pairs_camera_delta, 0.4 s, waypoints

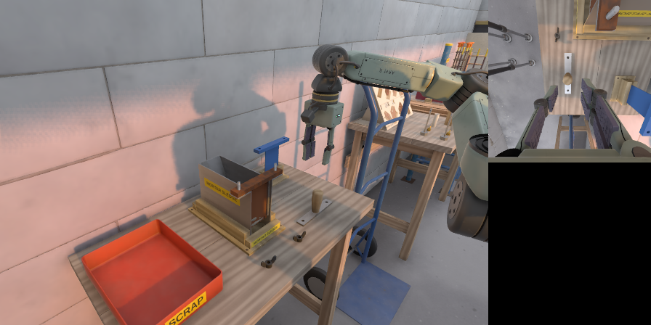R 201 -21 762, 0 89 45, -71 -32 63, 41. Base. Camera 527, 0 -89 -45

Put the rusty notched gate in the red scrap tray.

position x=-80 y=-22 z=-45 rotation rx=-0.3 ry=+0.5 rz=+0.0 | base forward=+0 left=+0 turn_left=+0.0
